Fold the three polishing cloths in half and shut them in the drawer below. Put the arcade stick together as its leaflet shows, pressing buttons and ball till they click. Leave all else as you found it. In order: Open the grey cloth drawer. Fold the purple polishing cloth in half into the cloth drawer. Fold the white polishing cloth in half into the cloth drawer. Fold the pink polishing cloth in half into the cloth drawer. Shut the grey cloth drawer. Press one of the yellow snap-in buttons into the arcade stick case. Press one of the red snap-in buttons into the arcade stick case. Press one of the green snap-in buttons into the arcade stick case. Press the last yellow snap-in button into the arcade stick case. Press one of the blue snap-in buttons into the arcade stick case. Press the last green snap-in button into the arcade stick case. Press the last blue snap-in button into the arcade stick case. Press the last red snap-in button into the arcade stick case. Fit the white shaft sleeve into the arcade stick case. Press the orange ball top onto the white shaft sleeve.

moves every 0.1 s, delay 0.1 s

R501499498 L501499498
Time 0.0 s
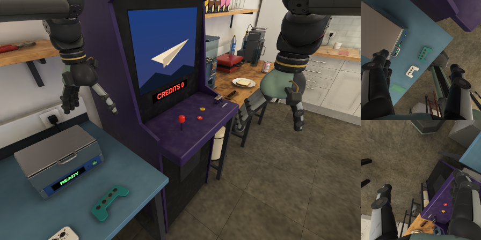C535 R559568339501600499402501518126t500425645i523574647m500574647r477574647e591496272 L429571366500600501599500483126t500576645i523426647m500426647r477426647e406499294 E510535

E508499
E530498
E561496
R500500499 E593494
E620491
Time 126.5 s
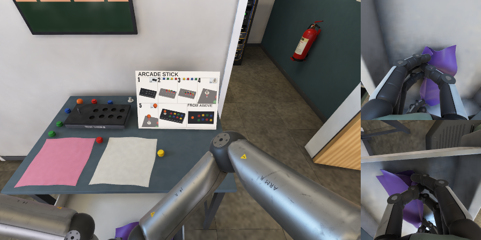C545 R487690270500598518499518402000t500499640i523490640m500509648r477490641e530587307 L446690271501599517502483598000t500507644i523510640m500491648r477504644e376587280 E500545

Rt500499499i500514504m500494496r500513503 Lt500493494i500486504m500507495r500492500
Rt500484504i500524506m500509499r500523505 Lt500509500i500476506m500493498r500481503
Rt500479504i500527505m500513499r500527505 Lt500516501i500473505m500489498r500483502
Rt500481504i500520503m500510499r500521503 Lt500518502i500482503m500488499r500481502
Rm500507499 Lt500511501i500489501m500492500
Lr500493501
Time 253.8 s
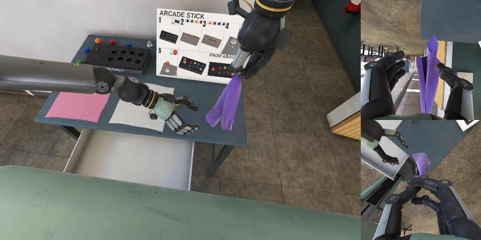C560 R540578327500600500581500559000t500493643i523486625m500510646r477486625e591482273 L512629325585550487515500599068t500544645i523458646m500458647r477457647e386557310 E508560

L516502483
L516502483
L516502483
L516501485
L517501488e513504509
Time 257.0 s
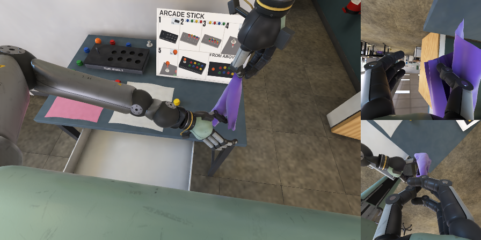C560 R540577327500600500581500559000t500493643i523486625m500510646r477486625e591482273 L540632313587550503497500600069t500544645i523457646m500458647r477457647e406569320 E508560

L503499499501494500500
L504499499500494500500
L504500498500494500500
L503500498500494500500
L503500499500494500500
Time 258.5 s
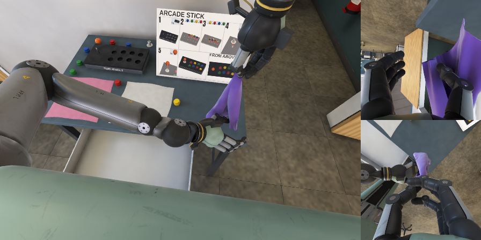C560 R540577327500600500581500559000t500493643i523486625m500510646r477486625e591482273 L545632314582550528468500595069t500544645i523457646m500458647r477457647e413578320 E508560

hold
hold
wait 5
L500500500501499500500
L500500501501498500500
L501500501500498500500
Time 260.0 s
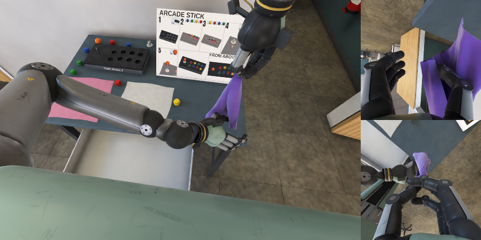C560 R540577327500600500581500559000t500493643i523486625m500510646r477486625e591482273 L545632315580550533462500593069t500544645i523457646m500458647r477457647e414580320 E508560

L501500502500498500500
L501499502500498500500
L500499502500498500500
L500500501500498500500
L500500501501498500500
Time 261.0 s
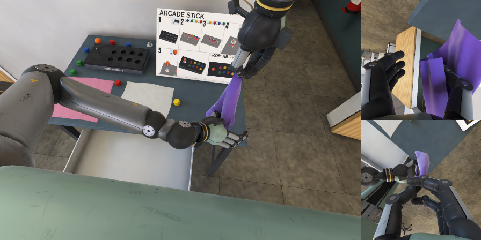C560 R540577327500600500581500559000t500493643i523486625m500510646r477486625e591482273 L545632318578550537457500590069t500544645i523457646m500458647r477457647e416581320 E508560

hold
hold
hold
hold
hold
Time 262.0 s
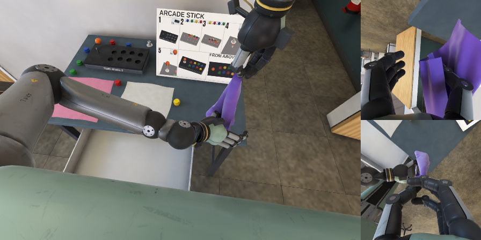C560 R540577327500600500581500559000t500493643i523486625m500510646r477486625e591482273 L546632318578550537457500590069t500544645i523457646m500458647r477457647e416581320 E508560

hold
hold
hold
hold
hold
hold
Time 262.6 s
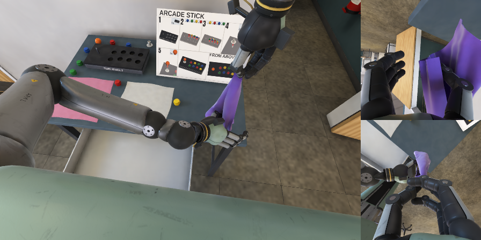C560 R540577327500600500581500559000t500493643i523486625m500510646r477486625e591482273 L545632318578550537457500590069t500544645i523457646m500458647r477457647e416581320 E508560

hold
hold
hold
hold
hold
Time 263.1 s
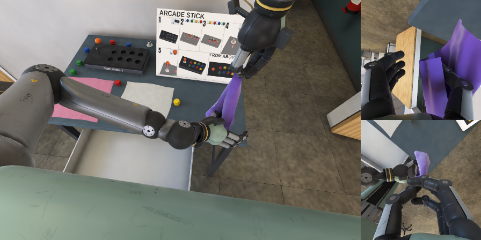C560 R540577327500600500581500559000t500493643i523486625m500510646r477486625e591482273 L545632318578550537457500590069t500544645i523457646m500458647r477457647e416581320 E508560

hold
L498500498500502500500e499494502
L497500496500504500500
L496499496500504500500
L496499496500505500500
L496499496500505500500
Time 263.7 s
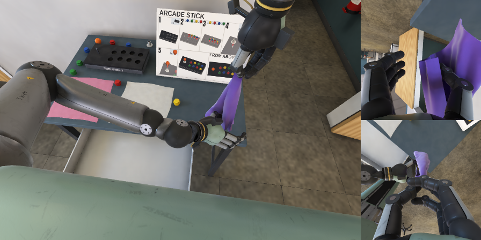C560 R540577327500600500581500559000t500493643i523486625m500510646r477486625e591482273 L544632317580550533462500592069t500544645i523457646m500458647r477457647e414579320 E508560

L496499496500505500500
L496499496500505500500
L497499496500505500500
L497499495500505500500
L496500495500504500500
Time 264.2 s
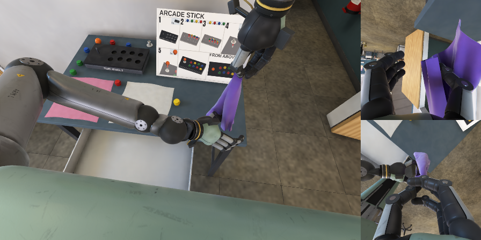C560 R540577327500600500581500559000t500493643i523486625m500510646r477486625e591482273 L543631315583550525471500596069t500544645i523457646m500458647r477457647e411576320 E508560

L496499496500504500500
L496499496500505500500
L497499496500505500500
L497500497500504500500
hold
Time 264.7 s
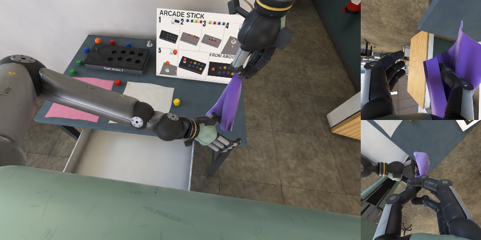C560 R540577327500600500581500559000t500493643i523486625m500510646r477486625e591482273 L541631313585550518479500598069t500544645i523457646m500458647r477457647e408574319 E508560

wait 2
L500499499t500496500i500504500m500503500r500503500
L500499500t500495500i500505500m500505500r500505500
L500499501t500495500i500505500
L499499502t500495500i500505500m500505500r500505500
L499499502t500495500i500505500m500505500r500505500
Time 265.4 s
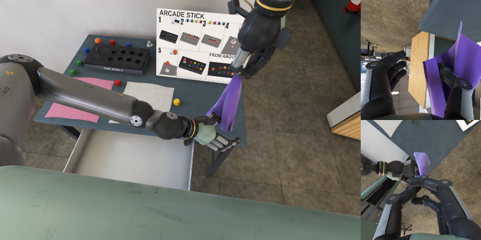C560 R540577327500600500581500559000t500493643i523486625m500510646r477486625e591482273 L540631313585550517480500598062t500541645i523461646m500461647r477461647e407573319 E508560

Lt500495500i500505500m500505500r500505500
L500500501t500495500i500505500m500505500r500505500
L499500501t500495500i500505500m500505500r500505500
L499499501t500495500i500505500m500505500r500505500
L499499501t500495500i500505500m500505500r500505500
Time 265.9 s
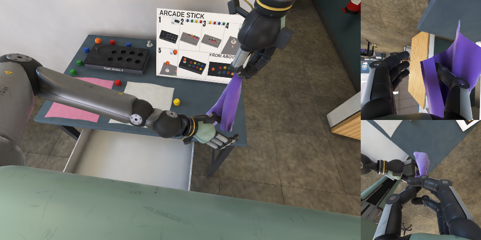C560 R540577327500600500581500559000t500493643i523486625m500510646r477486625e591482273 L540632314585550517480500598049t500534645i523468647m500468647r477468647e407573319 E508560

L500500502t500495500i500505500m500505500r500505500
L500500502t500495500i500505500m500505500r500505500
L500499501t500495500i500505500m500506500r500505500
L499499501t500495500i500505500m500506500r500505500
L499499501t500495500i500505500m500506500r500505500
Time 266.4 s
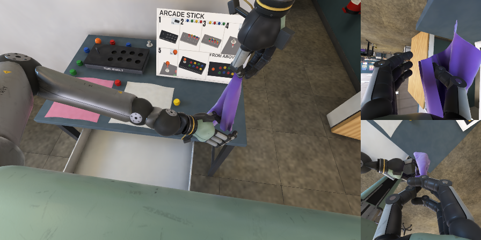C560 R540577327500600500581500559000t500493643i523486625m500510646r477486625e591482273 L540631316585550517480500598033t500527645i523476647m500476647r477476647e406572319 E508560

L499499501t500495500i500505500m500506500r500505500
L499499501t500495500i500505500m500506500r500505500
L500500501t500495500i500505500m500506500r500505500
L500500501t500495500i500505500m500506500r500505500
L499499501t500495500i500505500m500506500r500505500
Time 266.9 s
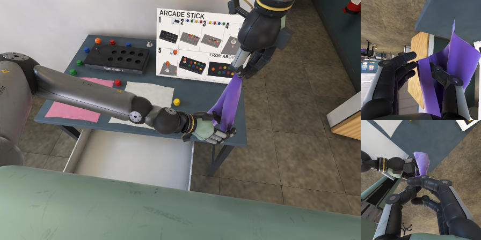C560 R540577327500600500581500559000t500493643i523486625m500510646r477486625e591482273 L539632317585550517480500598018t500520645i523483647m500485647r477483647e406572319 E508560

L499499502t500495500i500505500m500506500r500505500
Lt500495500i500505500m500506500r500505500
L500499500t500495500i500505500m500506500r500505500
Lt500495500i500505500m500506500r500506500
Lt500495500i500505500m500506500r500506500
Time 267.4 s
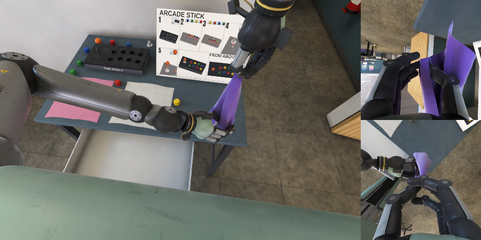C560 R540577327500600500581500559000t500493643i523486625m500510646r477486625e591482273 L539631318585550517480500598004t500514645i523489647m500492647r477489647e406572319 E508560

Lt500495500i500505500m500506499r500506500
Lt500494500i500505500r500506500
Lt500498500i500505500m500504499r500506500
Lt500496498i500501499m500506498r500502499
Lt500490496i500504498m500510496r500504498
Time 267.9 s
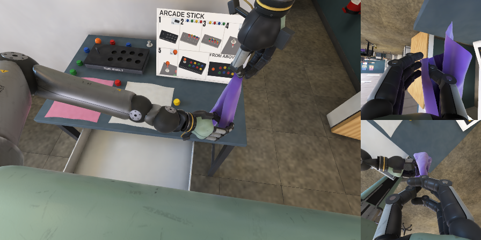C560 R540577327500600500581500559000t500493643i523486625m500510646r477486625e591482273 L539631318585550517480500598000t500512646i523496647m500494649r477497647e406572319 E508560

Lt500485493i500505497m500512495r500505497
Lt500483492i500506497m500513494r500506497
Li500504498r500504498
Lt500485493m500514494
Li500501500
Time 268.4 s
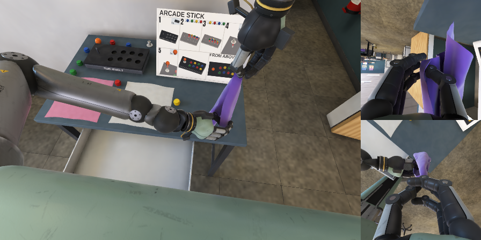C560 R540577327500600500581500559000t500493643i523486625m500510646r477486625e591482273 L539631318585550517480500598000t500509645i523503644m500493649r477504644e406572319 E508560

hold
hold
hold
hold
hold
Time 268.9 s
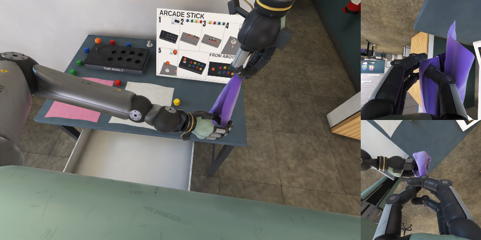C560 R540577327500600500581500559000t500493643i523486625m500510646r477486625e591482273 L539631318585550517480500598000t500508645i523503644m500492649r477504644e406572319 E508560

hold
hold
hold
hold
hold
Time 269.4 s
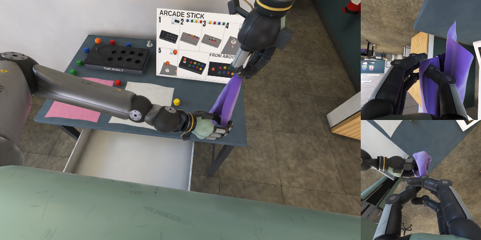C560 R540577327500600500581500559000t500493643i523486625m500510646r477486625e591482273 L539631318585550517480500598000t500508645i523503643m500492649r477504644e406572319 E508560

hold
R500499499500501500500 L499499499
R499500498500502500500 L498499499500501501500
R499500498500502500500 L497498499
R500499498500503500500 L496497500500501501500
R500499498500504500500 L495497499500501502500
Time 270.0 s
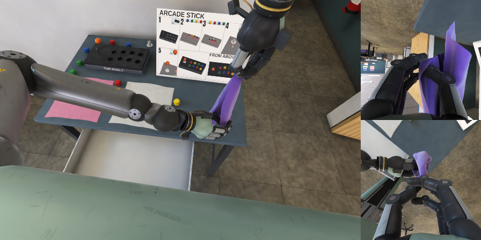C560 R539578327500600500582500558000t500493643i523486625m500510646r477486625e591482273 L538631318585551516481500598000t500508645i523503643m500492649r477504644e405571319 E508560

R499500498500504500500 L495497499
R499500498500505500500 L495497499500501502500
R499500497500506500500 L494496500500501503500e498489502
R499500497500506500500 L493496500500501503500e498488502
R499500497500506500500 L492496499499502503500e496488501
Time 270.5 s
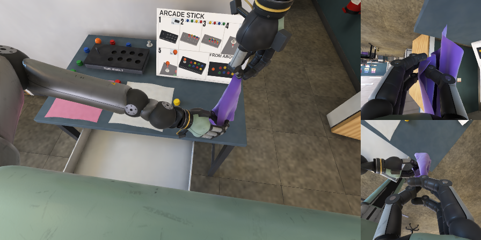C560 R539578326500600500587500550000t500493643i523486625m500510646r477486625e591483274 L535630318583554515483499599000t500508645i523503643m500492650r477504644e403567319 E508560

R499500497500507500500 L492496499499502503500e496490500
R499500497500508501500 L491495500500502503500e496488500
R499500497500508501500 L490495499500502503500
R500501497500508500500 L490494500499502504500
R499501497500509500500 L490494500499502504500
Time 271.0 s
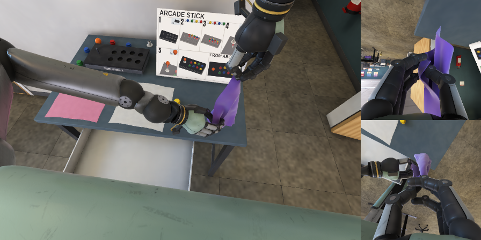C560 R538578326499600500593501538000t500493643i523486625m500510646r477486625e592484274 L530628318580559512486499599000t500508645i523503643m500492650r477504644e401561319 E508560

R499500497500510500500 L490494500500502504500
R499500497500509500500 L489495500500502504500
R499500497500509500500 L489494500499502504500
R498500497500509500500 L489494499499502504500
R498500497500509500500 L490494499500503504500
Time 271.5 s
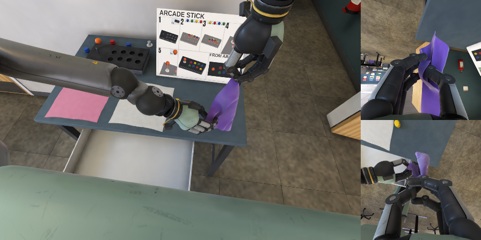C560 R538579325500600500598500519000t500493643i523486625m500510646r477486625e593485275 L524625319575565508490500600000t500508645i523503643m500492650r477504644e397553318 E508560

R499501496500510500500 L490494500500503504500
R499501496500510500500 L489494500500502505500
R499500497500509500500 L490494500500502504500
R499500497500509500500 L490494499499502504500
R499500497500509500500e498499501 L489495499499502504500
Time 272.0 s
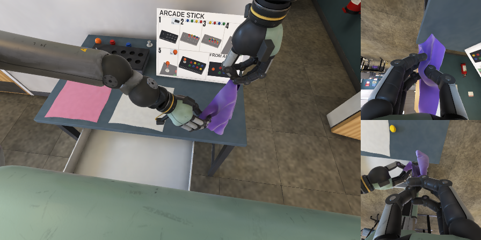C560 R537579324500600500600500501000t500493643i523486625m500510646r477486625e594486276 L518622319571571504495499600000t500508645i523503643m500492650r477504644e395547317 E508560

R499500497500509500500 L489494500500502504500
R498501496500509500500 L490494500500502504500
R498502496500509500500 L490494499500502504500
R498502497500509500500 L490495499500502504500
R497502497500509500500 L490495499500502505500e499487499
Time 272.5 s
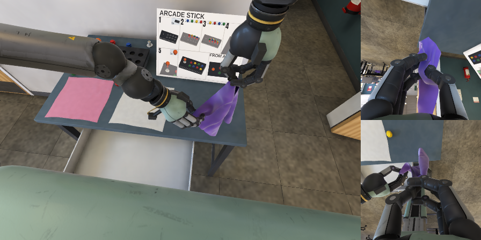C560 R536580322500600500599500485000t500493643i523486625m500510646r477486625e594486276 L512620319566575501498500600000t500507645i523503643m500492650r477504644e393543315 E508560

R497503496500509500500 L490494499500502505500e500487499
R497504496500510500500 L490494500500502504500e499490498
R496504496500510500500 L489494500500502504500
R496503496500509500500 L489495500501502504500
R496503496500509500500 L490495499500502504500
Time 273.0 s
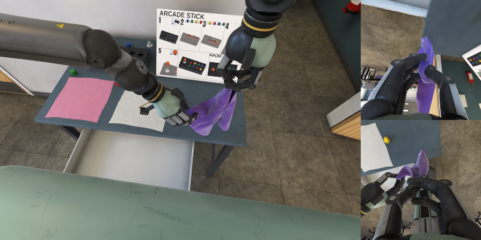C560 R534583321500600500595500468000t500493643i523486625m500510646r477486625e593488278 L506618320560580499502500600000t500507645i523503643m500491650r477504644e392538314 E508560

R496503496500509500500 L490494499500502504500
R497504496500509500500 L490494499500502504500
R497504496500509500500 L490494499501502505500
R496503496500509500500 L490494499501502505500
R496503497500509500500 L490494500500502504500
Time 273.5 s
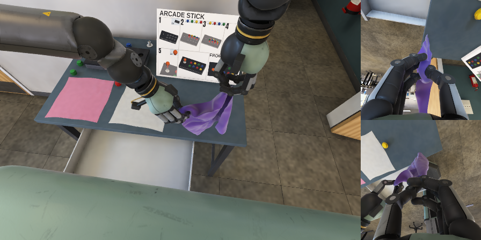C560 R532585320500600500587500450000t500493643i523486625m500510646r477486625e593490281 L500615320552585498506499600000t500507645i523503643m500491650r477504644e390533312 E508560

R497503497501509500500 L490495499500502504500
R497503496501509500500 L490495499500502504500
R497503496500510501500 L490494499500502504500
R497504496500510501500 L490494499500501505500
R496504496500509500500 L490495499500502505500
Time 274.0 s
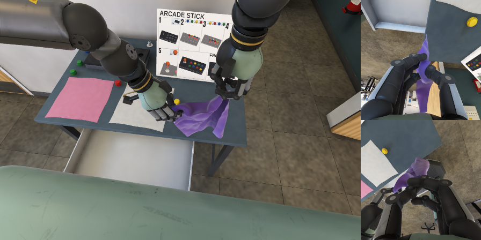C560 R530587319500600500578500437000t500493643i523486625m500510646r477486625e593491283 L494612320547588496509499600000t500507645i523503643m500491650r477504644e389530311 E508560

R496503496500509500500e495501502 L490495499500502504500
R496503496500509500500 L489495500501502504500e498490496
R496503496500509500500 L489495499501502504500e500490497
R496504496500509500500 L490494499500502504500
R495505497500509500500 L490495499500502505500
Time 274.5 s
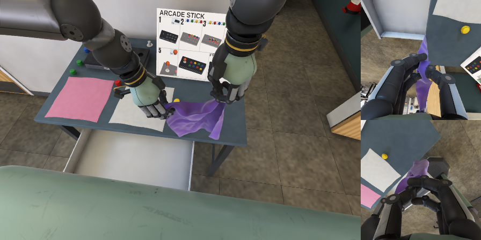C560 R527589317500600500564500423000t500493643i523486625m500510646r477486625e591492285 L487609320539592495513500599000t500507645i523503643m500491650r477504644e389525308 E508560

R494505497500510500500 L489496499500502505500
R493505497500510500500 L489496499500501504500
R492505497500509501500 L489496499501500504500
R492505497500509501500 L489497499501500505500
R492506497500509500500 L489497499501500505500
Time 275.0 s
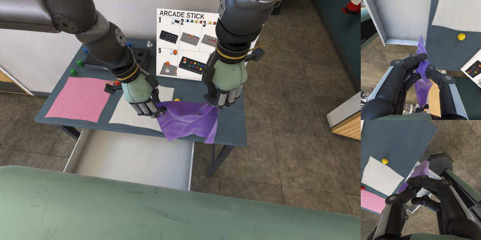C560 R523592316500600500549500413000t500493643i523486625m500510646r477486625e589494288 L481608320531595495515500599000t500507645i523503643m500491650r477504644e388522307 E508560

R492506498500509500500 L489497499501500505500
R492505498500509500500 L489497499501500504500
R492505497500509500500 L488498499500500504500
R492506497500509500500 L488498499500500505500
R492506497500509500500 L489498499501500505500
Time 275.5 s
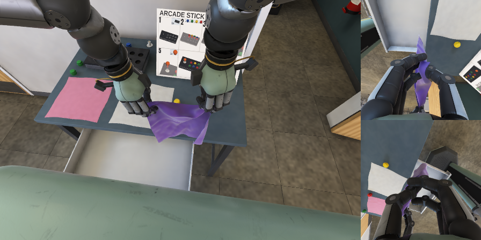C560 R519596315500600500535500406000t500493643i523486625m500510646r477486625e585496291 L475607320524597496515500599000t500507645i523503643m500491650r477504644e387521306 E508560

R492506498500510500500 L489498499501500505500
R492506498500510501500 L488498499501500505500
R492505497500509501500 L488498498501500505500
R492505497500509500500 L489497498501500504500e500494497
R492505497500509500500 L489497499500500504500
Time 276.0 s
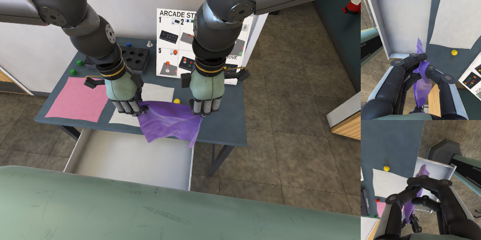C560 R514599315500600500517500402000t500493643i523486625m500510646r477486625e581499295 L468606320515599498515500599000t500507645i523503643m500491650r477504644e387519304 E508560

R492505497501509500500 L490498499500500504500
R493505498501508500500 L490498499501500504500
R494505498500507500500e493502503 L491498499501501504500
R495504497500507500500 L492498499500501504500
R496504498500506500500 L492498499500500504500
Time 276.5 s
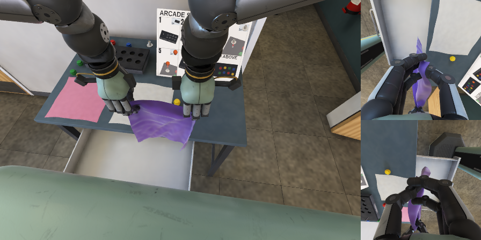C560 R509602314500600500500500400000t500493643i523486625m500510646r477486625e576501298 L461605321507600499516500599000t500507645i523503643m500491650r477504644e387516303 E508560

R496503498500506501500 L494498499501500503500e501495499
R496503498500505501500 L495499498501500503500e502491498
R496502498500504500500 L495498498e502491497
R497502498500504500500 L496498499500500502500e501493498
R497502498500504500500 L496499499e502496499
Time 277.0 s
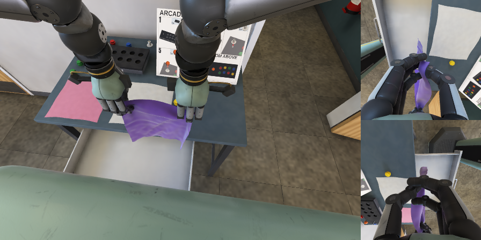C560 R507604314500600500491500400000t500493643i523486625m500510646r477486625e574502299 L457605320503600499515500599000t500507645i523503643m500491650r477504644e387513302 E508560

R498502498500503500500 L497499499501500502500
R499501499500502500500 L498499499
R500500498500502500500 L499499499
hold
hold
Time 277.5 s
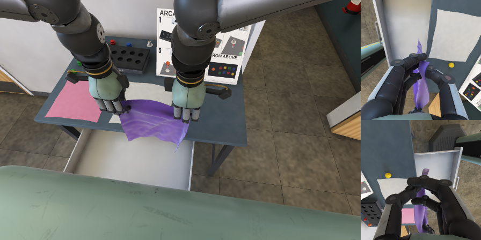C560 R505605314500600500485500401000t500493643i523486625m500510646r477486625e573503300 L455605321500600500515500599000t500507645i523503643m500491650r477504644e387512301 E508560

R501500499
hold
hold
hold
hold
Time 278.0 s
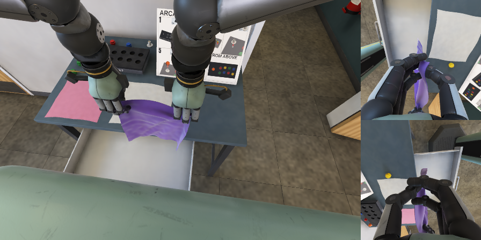C560 R505605314500600500485500401000t500493643i523486625m500510646r477486625e573503300 L455605321500600500515500599000t500507645i523503643m500491650r477504644e387512301 E508560

hold
hold
hold
hold
hold
hold
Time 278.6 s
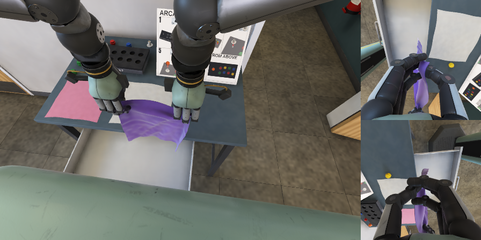C560 R505605314500600500485500401000t500493643i523486625m500510646r477486625e573503300 L455605321500600500515500599000t500507645i523503643m500491650r477504644e387512301 E508560

hold
hold
hold
hold
B499501500
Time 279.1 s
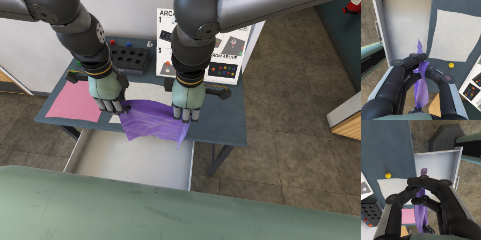C560 R505605314500600500485500401000t500493643i523486625m500510646r477486625e573503300 L455605321500600500515500599000t500507645i523503643m500491650r477504644e387512301 E508560

B492505500
R500499498 L500499498 B479512500
B466519500
L496497493 B457523500
B452527501
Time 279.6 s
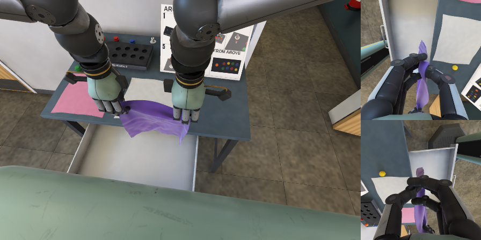C561 R505605312500600500485500401000t500493643i523486625m500510646r477486625e573503300 L455605319500600500515500599000t500507645i523503643m500491650r477504644e387512301 E508560

B453526501
B457524500
B466519500
B479512500
hold
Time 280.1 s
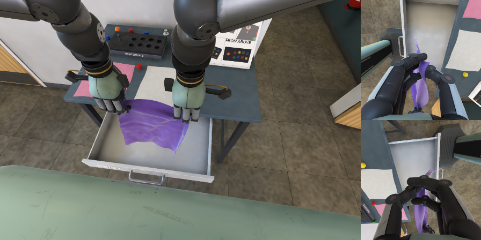C560 R506605314500600500485500401000t500493643i523486625m500510646r477486625e575504303 L456605322501600500515500599000t500507645i523503643m500491650r477504644e390512304 E508560

hold
hold
hold
hold
hold
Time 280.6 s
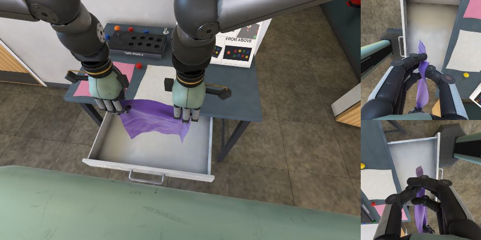C560 R505606313500600500485500401000t500493643i523486625m500510646r477486625e572504299 L455605321500600500515500599000t500507645i523503643m500491650r477504644e387512300 E508560

hold
hold
hold
hold
hold
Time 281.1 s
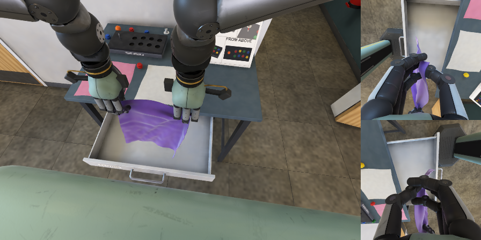C560 R505605313500600500485500401000t500493643i523486625m500510646r477486625e573503300 L455605321500600500515500599000t500507645i523503643m500491650r477504644e387512301 E508560

hold
hold
hold
R506505498 L506505498
R510511498 L510510498
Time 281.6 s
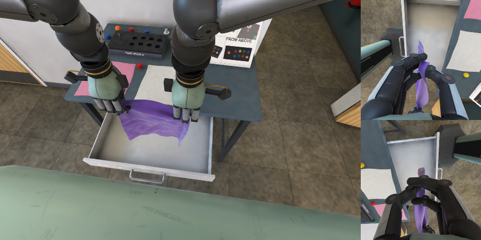C560 R505606313500600500485500401000t500493643i523486625m500510646r477486625e573503300 L455605321500600500515500599000t500507645i523503643m500491650r477504644e387512301 E508560

R513514498 L513514497
R515516497 L515516497
R516518496 L515517496
R515518496 L515517496
R515517496 L515518497
